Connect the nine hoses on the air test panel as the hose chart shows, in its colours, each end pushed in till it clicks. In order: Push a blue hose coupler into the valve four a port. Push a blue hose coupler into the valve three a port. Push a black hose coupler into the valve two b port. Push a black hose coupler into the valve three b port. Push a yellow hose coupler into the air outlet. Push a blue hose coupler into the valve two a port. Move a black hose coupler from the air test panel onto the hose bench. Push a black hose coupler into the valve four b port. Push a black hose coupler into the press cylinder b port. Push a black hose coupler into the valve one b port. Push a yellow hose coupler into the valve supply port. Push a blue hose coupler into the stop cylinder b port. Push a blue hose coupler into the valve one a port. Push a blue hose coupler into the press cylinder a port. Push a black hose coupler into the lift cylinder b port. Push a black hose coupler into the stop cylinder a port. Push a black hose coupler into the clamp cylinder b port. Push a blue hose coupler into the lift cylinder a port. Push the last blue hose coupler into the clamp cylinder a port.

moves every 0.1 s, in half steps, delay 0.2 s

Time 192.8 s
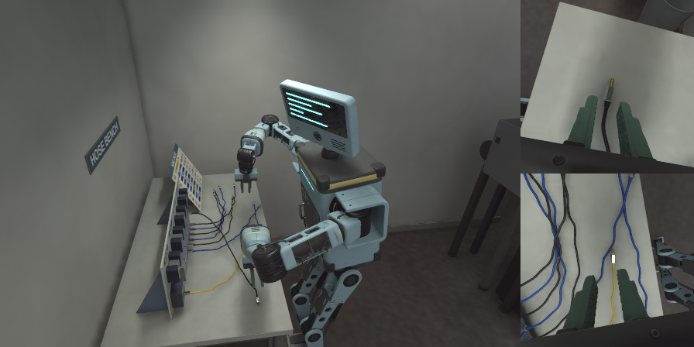C529 R486718592499599510599500512025e517650656 L502755473508587451401500484025e511679430

hold
L499504498
L499512494503500501500
L499522487505502502500
L499532483507502501500
L499538483507502501500
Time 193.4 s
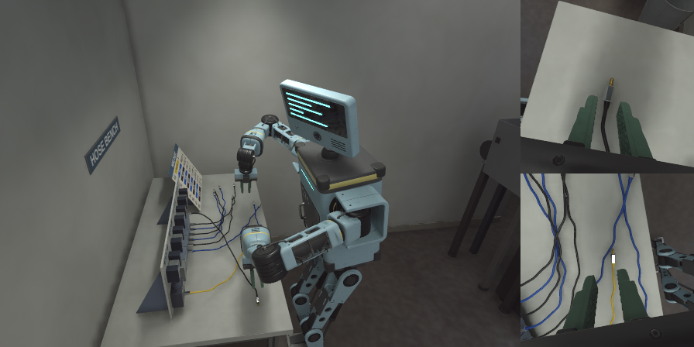C529 R486718592499599510599500512025e517650656 L501757472507588452401500485025e512680428

L498536486
L500530491503502501500
L502524495
L500520496
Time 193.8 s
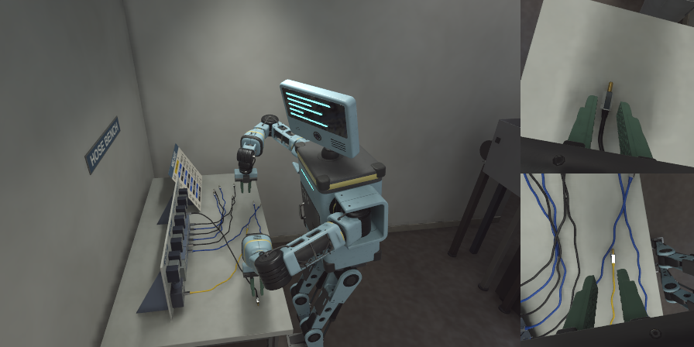C529 R486718592499599510599500513025e517650656 L501764469506589455401500486025e514683426

L499514498
L502508499
L500504500
hold
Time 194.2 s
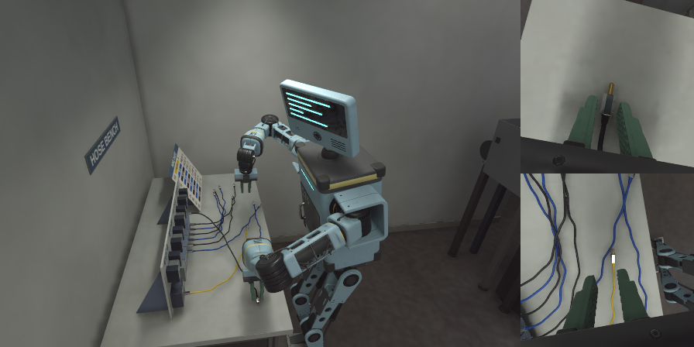C529 R486718592499599510599500513025e517650656 L501768468506589456401500486025e514685426

L500500500
L500500500500500500475
hold
hold
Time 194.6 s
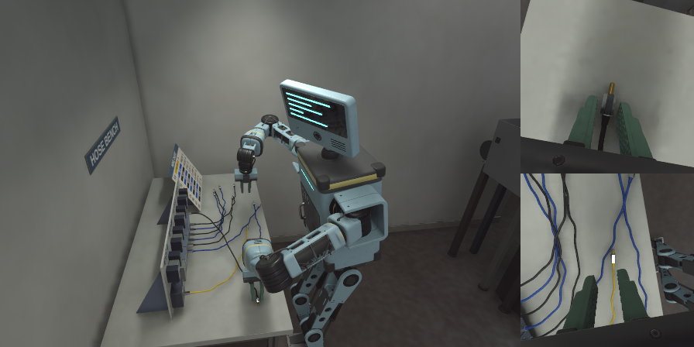C529 R486718592499599510599500513025e517650656 L501769468506589456401500486016e514685426

hold
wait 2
L496492506500502500500
L492484517500508500500
L478470534500520500500
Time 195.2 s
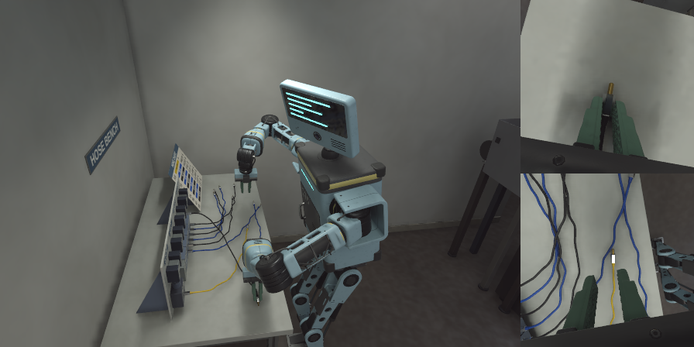C529 R486718592499599510599500513025e517650656 L501768468506589456401500486014e514684426

L464462547497532499500
L449458557497542499500
L436460562498550501500
L426464565498556501500
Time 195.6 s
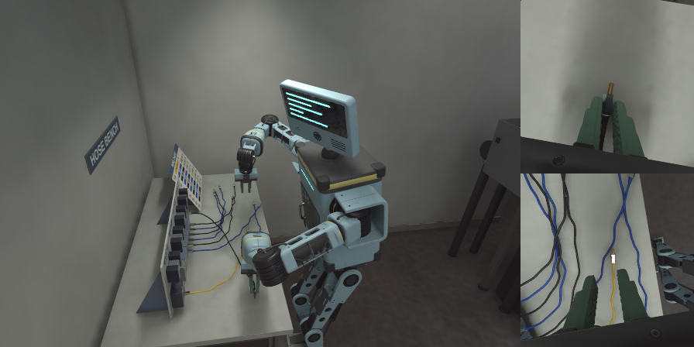C529 R486718592499599510599500513025e517650656 L494760478496589454400500509014e509680434

L420468565498558501500
L414474566498556501500
L406476568499556503500
L404480569499558503500
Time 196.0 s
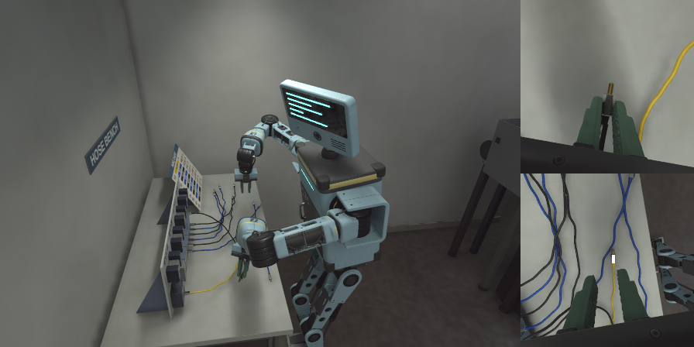C529 R486718592499599510599500513025e517650656 L477754492477588459413500549014e504674446

L405486566499558503500
L405492561499558503500
L409498555499558503500
L411506550499556503500
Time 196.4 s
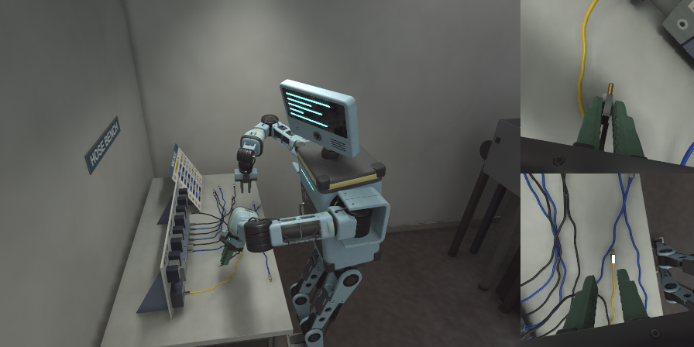C529 R486718592499599510599500513025e517650656 L459750505463588469437500578014e502671457

L415512541499552503500
L427518527500544500500
L441520516500532500500
L459518508501520502500
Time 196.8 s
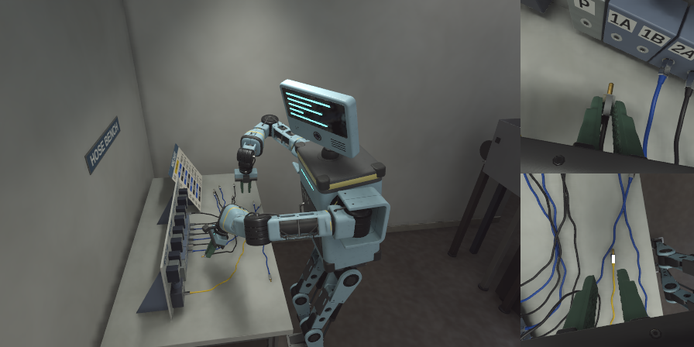C529 R486718592499599510599500513025e517650656 L440752515452587486472501596014e502673463

L478512504501510502500
L491508500
hold
hold
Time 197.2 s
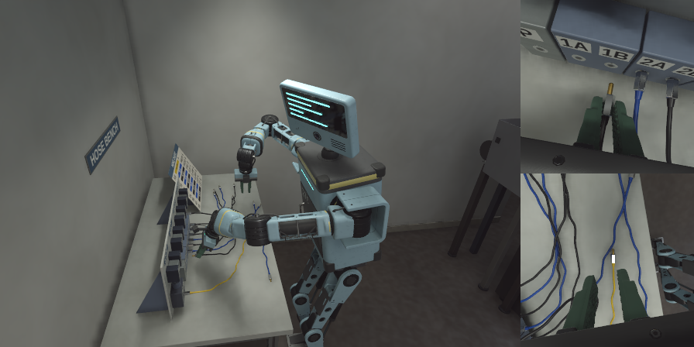C529 R486718592499599510599500513025e517650656 L432755517450586492485500599014e502676466

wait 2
L494500496
L488500492
L482502490501502502500
L480502490499502503500
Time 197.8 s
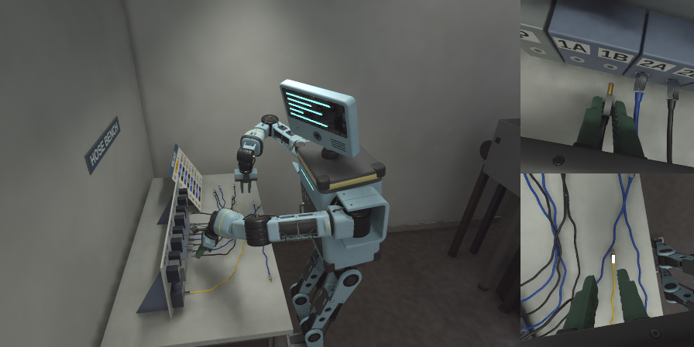C529 R486718592499599510599500513025e517650656 L432755516450586492485500599014e503676466

L479500492
L479498497
L480500496501500502500
L481500491500498504500
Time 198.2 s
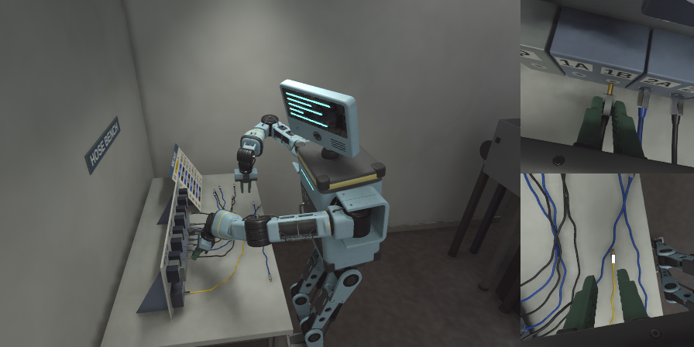C529 R486718592499599510599500512025e517650656 L427755515450586492486500599014e503678467

L475498489
L476498487498498505500
R498502501 L474498486
L471498485497498508500
